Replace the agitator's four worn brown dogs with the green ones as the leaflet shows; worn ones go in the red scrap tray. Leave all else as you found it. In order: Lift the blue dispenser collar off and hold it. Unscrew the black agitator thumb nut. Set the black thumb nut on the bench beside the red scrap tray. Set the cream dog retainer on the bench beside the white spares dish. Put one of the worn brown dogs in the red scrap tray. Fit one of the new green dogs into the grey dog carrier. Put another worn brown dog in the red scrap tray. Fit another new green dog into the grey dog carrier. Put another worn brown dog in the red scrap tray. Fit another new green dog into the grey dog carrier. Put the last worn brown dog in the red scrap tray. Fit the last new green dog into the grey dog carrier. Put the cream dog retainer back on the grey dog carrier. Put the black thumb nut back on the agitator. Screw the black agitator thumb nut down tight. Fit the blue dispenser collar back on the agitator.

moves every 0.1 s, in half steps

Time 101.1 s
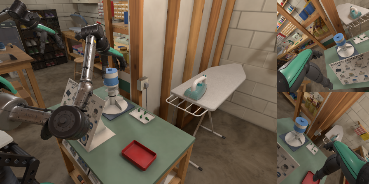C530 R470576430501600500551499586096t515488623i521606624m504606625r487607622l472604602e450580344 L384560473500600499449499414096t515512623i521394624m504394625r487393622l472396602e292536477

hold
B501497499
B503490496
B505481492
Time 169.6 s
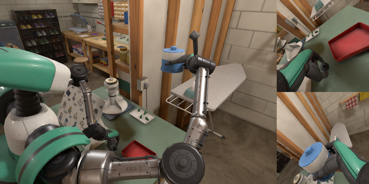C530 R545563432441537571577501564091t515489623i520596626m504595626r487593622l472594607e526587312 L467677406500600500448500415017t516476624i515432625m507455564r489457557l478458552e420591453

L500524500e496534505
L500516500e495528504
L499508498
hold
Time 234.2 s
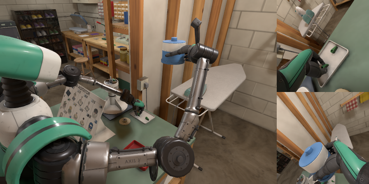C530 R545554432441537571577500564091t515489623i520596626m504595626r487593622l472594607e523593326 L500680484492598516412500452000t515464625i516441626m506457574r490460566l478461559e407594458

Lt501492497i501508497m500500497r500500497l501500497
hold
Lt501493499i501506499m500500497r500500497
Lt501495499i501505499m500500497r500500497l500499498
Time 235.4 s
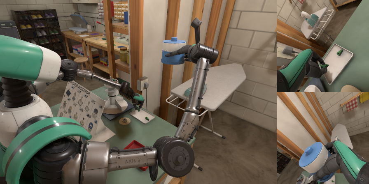C530 R545554432441537571577500564091t515489623i520596626m504595626r487593622l472594607e523593326 L499665484492598516412500453000t515464624i516442626m507456568r490459561l479460555e402585460

L454414519498506501500
L447410522498506501500
L442408523498506501500i501506498l500500499
L442408523498508501500t501493499i501507498r500499499e430460510
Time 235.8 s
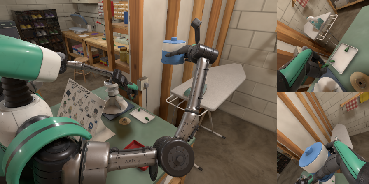C530 R545554432441537571577500564091t515489623i520596626m504595626r487593622l472594607e523593326 L488646489493598516410500457000t515464624i516442626m507456568r490459561l479460555e388576464

Re500500500 L442408523498508501500t501493498m500499499e431462504
L442406523500506500500t501492497i501508497m500499498r500499498l501499499
L441408524498506501500t501492497l501499498
L442408526500508503500m500500498r500499498
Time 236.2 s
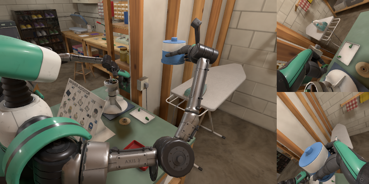C530 R545554432441537571577500564091t515489623i520596626m504595626r487593622l472594607e523593326 L477629493494598516408501461000t515463624i516443626m507455567r490458559l479459554e373569465

L436414528500508503500l500500499
L430424530498506501500
L420448533500506500500e433500490
L415472536500506500500e432508489
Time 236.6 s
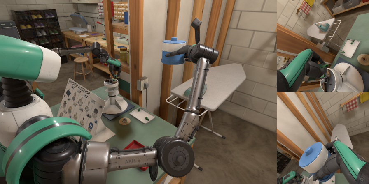C530 R545554432441537571577500564091t515489623i520596626m504595626r487593622l472594607e523593326 L463612499495598517406501466000t515463624i516443625m507456565r490458558l478459553e359568463

L427500532498506501500
L448522524
L472540513t501493498i501506498
R502500499 L492548503t500495499i500504499m500500501r500500501
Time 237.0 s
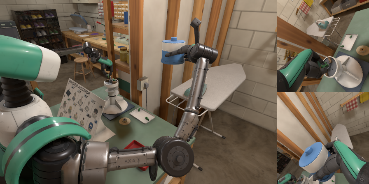C530 R544554432441537571577500564091t515489623i520596626m504595626r487593622l472594607e523593326 L449613505495599516405500469000t515463624i516443625m507456565r490458558l478459553e349572461

L500544500r500501501l501500501
L500532500t501495499m500500502r500501502
L499518498i501506498l501501502
hold
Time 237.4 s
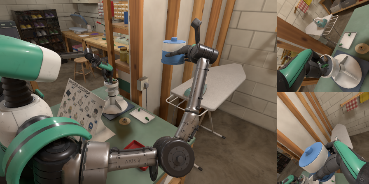C530 R545554432441537571577500564091t515489623i520596626m504595626r487593622l472594607e523593326 L449622505494599516405500469000t515463624i516442626m507456567r490459560l479459554e349575462

hold
hold
hold
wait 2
L500502497
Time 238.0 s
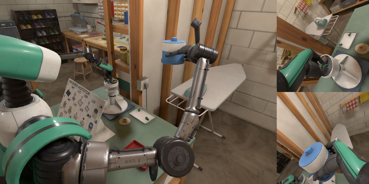C530 R545554432441537571577500564091t515489623i520596626m504595626r487593622l472594607e523593326 L449622505495599516405500469000t515464625i516442626m507456567r490459560l479460555e349575462

L501506494500502500500
L499508496
L498508497
L499508498
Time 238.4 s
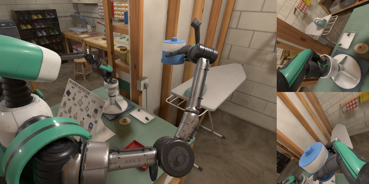C530 R545554432441537571577500564091t515489623i520596626m504595626r487593622l472594607e523593326 L449624504495599516405500469000t515464625i516443625m507456567r490459560l479460555e349575461

L499508498
L500508500
hold
hold
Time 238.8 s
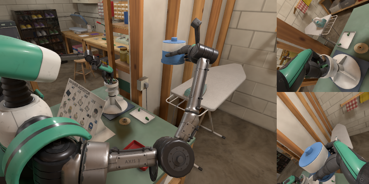C530 R545554432441537571577500564091t515489623i520596626m504595626r487593622l472594607e523593326 L449625504495599516405500469000t516464625i516443625m507456567r490459560l479460555e349575462

Lt500494498
Lt499493498i501506498
Lt499492498i501507498r500500499l500499499
Li501508498m500500499r500499498
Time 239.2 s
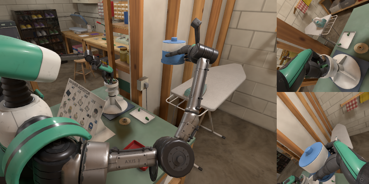C530 R545554432441537571577500564091t515489623i520596626m504595626r487593622l472594607e523593326 L449625504495599516405500469000t516463625i516443625m507456567r490459560l479460554e349575462

Lm500500498l500499498
L498500501
L498496501r500500499
L498490501
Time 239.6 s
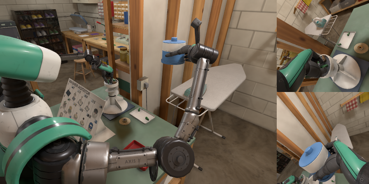C530 R545554432441537571577500564091t515489623i520596626m504595626r487593622l472594607e523593326 L449624504495598516405500469000t515463625i516443626m507456565r490458558l479459553e349575462

L500486500t500493498i501506498
L500486500t501495498i501504498r500500501l500500501
Lm500500501
Lm500500502r500500502l500501502
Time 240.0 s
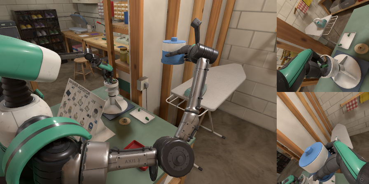C530 R545554432441537571577500564091t515489623i520596626m504595626r487593622l472594607e523593326 L449622504495599516405500469000t515463624i516442625m507456566r490458559l478459553e349575462

Lt500495499
hold
hold
L499502496500488500500
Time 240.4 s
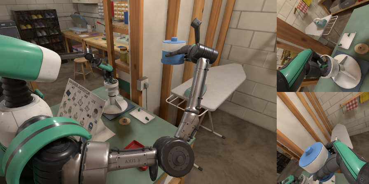C530 R545554432441537571577500564091t515489623i520596626m504595626r487593622l472594607e523593326 L449622504494599516405500468000t515463625i516442625m507456567r490458560l478460554e349575462

L498504494502478499500
L498506494502482499500e499494498
L498508497500490500500
L500506497
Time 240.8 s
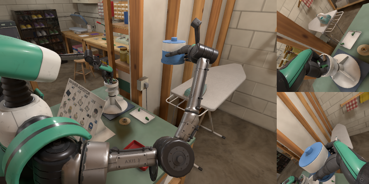C530 R545554432441537571577500564091t515489623i520596626m504595626r487593622l472594607e523593326 L448624503493598516409500458000t515463625i516442625m507456567r490458560l478460554e349574461

L500508500
hold
L500502500
hold
hold
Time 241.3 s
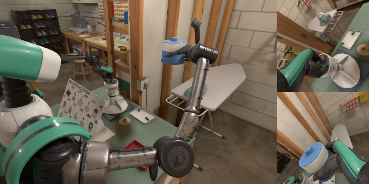C530 R545554432441537571577500564091t515489623i520596626m504595626r487593622l472594607e523593326 L448625504493598516409500458000t515463625i516442625m507456567r490458560l478460554e349574461

hold
L499504498
L499510498t501496499i500504500
Lt500499500i500501500
Lt500501500i500499500
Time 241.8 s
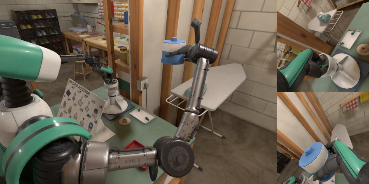C530 R545554432441537571577500564091t515489623i520596626m504595626r487593622l472594607e523593326 L449626503493598516409500458000t515463625i516442626m507456567r490458560l478460554e349575461

L498502501t500502500i500499499
Lt501503500i500498499
Lt501504500i500498500
Lt501508500i500495500m500500501r500500501l500500501
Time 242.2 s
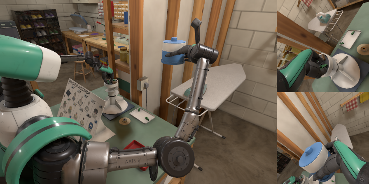C530 R545554432441537571577500564091t515489623i520596626m504595626r487593622l472594607e523593326 L449626504493598516409500458001t514464624i516440625m507455567r490458560l478460554e349575462

Lt500509500i499495500m500501503r500501503l500501502
Lt501509501i499497500m500502504r500502503l501501503
Lt501509501i499499500m500501504r500502503l501501503
Lt501509502m500501503r500501503
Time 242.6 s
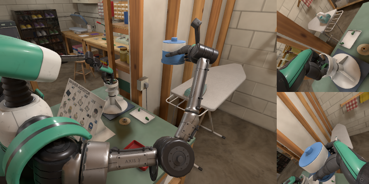C530 R545554432441537571577500564091t515489623i520596626m504595626r487593622l472594607e523593326 L449626504493598516409500458005t514466623i515437625m507457571r490460563l479461557e349575462

Lt502509502l500500502
Lt502509502m499499502
Lt502509502r500500501
hold
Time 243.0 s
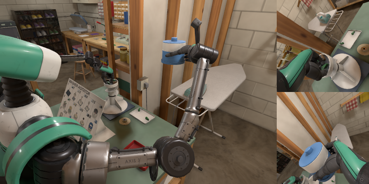C530 R545554432441537571577500564091t515489623i520596626m504595626r487593622l472594607e523593326 L449626504493598516409500458007t514469624i515436625m506457574r490460565l479461559e349575462

L498500497t503509502
L498492497
L496480498
L496470498t503508502
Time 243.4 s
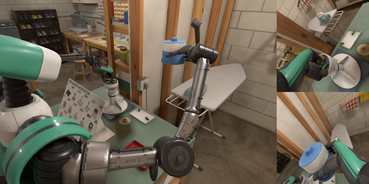C530 R545554432441537571577500564091t515489623i520596626m504595626r487593622l472594607e523593326 L448624504493598516409500458014t516475625i515436625m506456574r490460566l479461559e349574461

L499462498t500497500
L499454498t499494499
L502448499t498491498i500502500
L506454501500498500500t499493498
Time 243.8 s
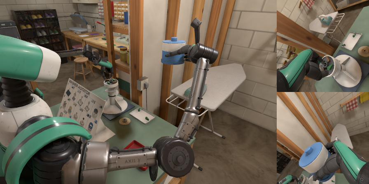C530 R545554432441537571577500564091t515489623i520596626m504595626r487593622l472594607e523593326 L448615503493598516409500458010t516472625i515436625m506456574r490460566l479461559e349572461

L510464503500490500500t500491498i501506499m500500497r500499498l500499498e518478501
L511476504500464500500t500501500i500501500m500500501r500499500l501500500e526470501
L514486505500438500500t500498500i501504499m500500499r500500499l500500499e538474504
L516492505500426500500t499503501i499498501m500500502r500500502l500500501e554472505
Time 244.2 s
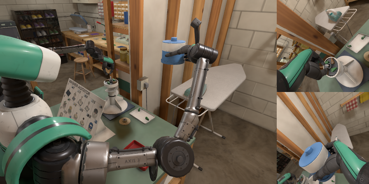C530 R544554432441537571577500564091t515489623i520596626m504595626r487593622l472594607e523593326 L451609504489599513423500436004t515467624i516440625m506456573r490460565l479461559e355567462

L519494506503424500500t500499500i500502500r500500501e568470504
L519496508503422500500t499501501i499498501e578470501
L519498508500422500500t500501500e586474498
L518502507500424500500e590478493
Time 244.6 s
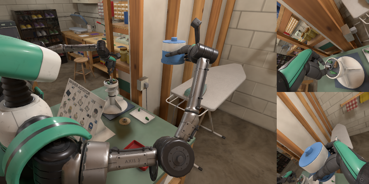C530 R545554432441537571577500564091t515489623i520596626m504595626r487593622l472594607e523593326 L454609506484599505470500405005t515468624i515439626m506456574r490460566l478461559e371561462

L516506505501426502500i500499500
L514510505501440502500
L514514505501458502500
L508520504500476500500
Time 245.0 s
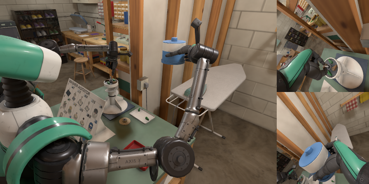C530 R545554432441537571577500564091t515489623i520596626m504595626r487593622l472594607e523593326 L458611507483598497515500401006t515468624i516439625m506456574r490460566l478460559e387561461

L503522500
L500514500
hold
hold
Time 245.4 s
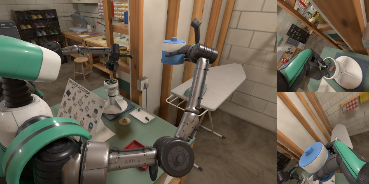C530 R545554432441537571577500564091t515489623i520596626m504595626r487593622l472594607e523593326 L458614507483599497519500402006t515468624i516439625m506456574r490460566l478460559e388562461

hold
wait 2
L499512498
L499526498
L502532499
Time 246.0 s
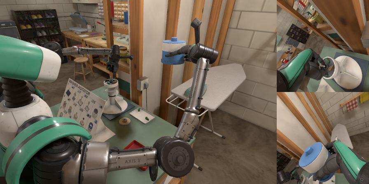C530 R545554432441537571577500564091t515489623i520596626m504595626r487593622l472594607e523593326 L458616507483599497518500402006t515468624i516439625m506456574r490460566l478460559e388563461

L502532499
L499530498
L499526498e503502500
L499522498e503502500
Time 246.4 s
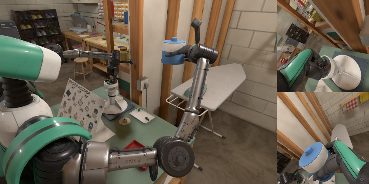C530 R545554432441537571577500564091t515489623i520596626m504595626r487593622l472594607e523593326 L458623507483598496518500402006t515468624i516439625m506456574r490460566l478460559e389565462

L500516500
L500510500
hold
L499500498
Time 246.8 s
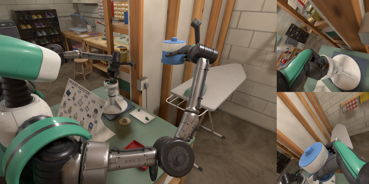C530 R545554432441537571577500564091t515489623i520596626m504595626r487593622l472594607e523593326 L459626507483599497518500402006t515468624i516439625m506456574r490460566l478460559e389566462

Lt500498500i500503500
Lt500496500i500505500
hold
Lt500497500i501506500
Lt500499500i500504499
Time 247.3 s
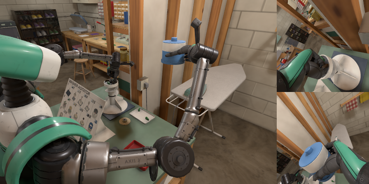C530 R545554432441537571577500564091t515489623i520596626m504595626r487593622l472594607e523593326 L459626507483599497518500402002t515466624i516442626m506456574r490460566l478460559e389566462

Lt500495498i501507497m500500497r500500497l501500498
Lt501494498
Lt501491498i501507498m500500497l501500497
Lm500500497r500500497
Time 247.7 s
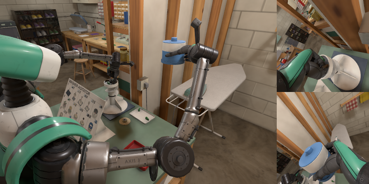C530 R545554432441537571577500564091t515489623i520596626m504595626r487593622l472594607e523593326 L458626507483599497518500402001t515466624i516444625m506456572r490460563l479460557e389566462

Lm500500497l500500498
Li501508498m500500497r500500497l500500498
L500498500m500500497r500500497l500500498
L500488500m500500497l500499498
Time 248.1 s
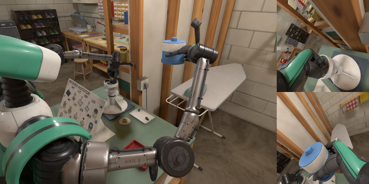C530 R545554432441537571577500564091t515489623i520596626m504595626r487593622l472594607e523593326 L459626507483599497518500402000t515465624i516444626m506456568r491460560l479460554e389566462

L499476498m500500497r499499498
L499466498
L499458498
L499446498501500502500
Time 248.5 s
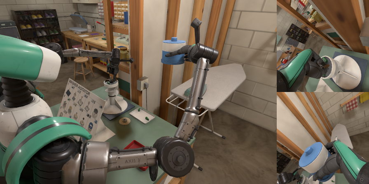C530 R545554432441537571577500564091t515489623i520596626m504595626r487593622l472594607e523593326 L459619507483599497518500402000t515465625i516444626m506456565r490459558l478459553e388564461

L501442492m500500499r500499499l500499499
L508468464e501480492
L517504435e505488494
L522530416e512500496
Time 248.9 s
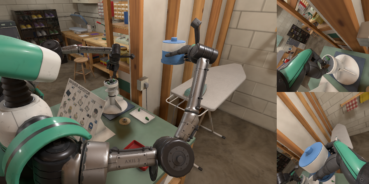C530 R544554432441537571577500564091t515489623i520596626m504595626r487593622l472594607e523593326 L460613501483598497518500402001t515465625i516444626m506456565r490458558l478458552e389560460

L526540408500500500500e519504496
L525546406e528506494
L524546405
L524548405t502492497
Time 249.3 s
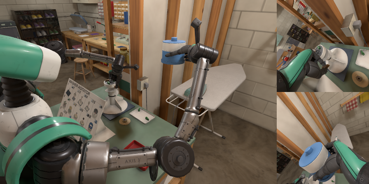C530 R545554432441537571577500564091t515489623i520596626m504595626r487593622l472594607e523593326 L466623479483598498518501402001t515465625i516444626m506456565r490458558l478458552e395562459

L524546405
L524546405e545510484
Rm500488499r501496500 L527546405499504498500
L527546405498522497500
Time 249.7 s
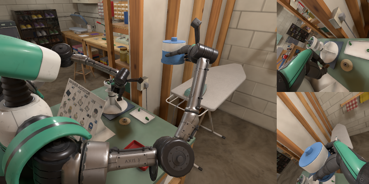C530 R545554432441537571577500564091t515489623i520596626m503595626r487593622l472594607e523593326 L472633458483599498517501402000t515465624i516444626m506456565r490458558l478458552e405565456

L524546405495542496500
L522544406495560494500e515508494
L522544406494574492500e508506497
L523546403494580492500e504506499
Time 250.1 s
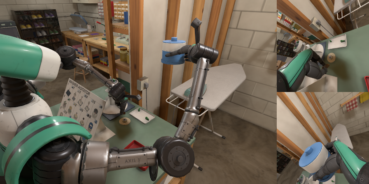C530 R545554432441537571577500564091t515489623i520596626m503595626r487593622l472594607e523593326 L478642440486599501483498402000t515465624i516444626m506456565r490458558l478458552e409567454

L523548403492580493500
L524544405492580493500
L523544408494580492500e510518497
L523546408493578490500e512518496
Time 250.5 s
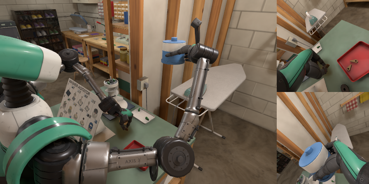C530 R545554432441537571577500564091t515489623i520596626m503595626r487593622l472594607e523593326 L483652419492600503430496429000t515465624i516444626m506456565r490458558l478458552e412570454

L523544410493576490500
L517544425494566492500
L513544443495552494500
L510538470498530497500
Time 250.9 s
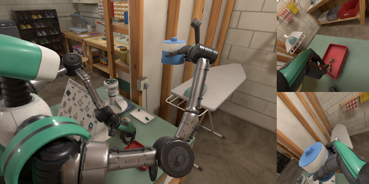C530 R544554432441537571577500564091t515489623i520596626m503595626r487593622l472594607e523593326 L488662401499600501404499473000t515465624i516444626m506456565r490458558l478458552e415576453

L504530489499510498500
L502516499
hold
hold
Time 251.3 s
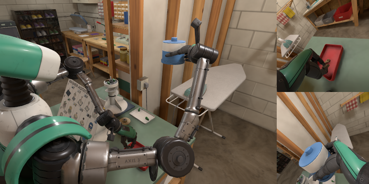C530 R545554432441537571577500564091t515489623i520596626m503595626r487593622l472594607e523593326 L489667399500600500402500482000t515465624i516444626m506456565r490458558l478458552e416579452

L498500501
hold
L500500500
L500502500
L502514503
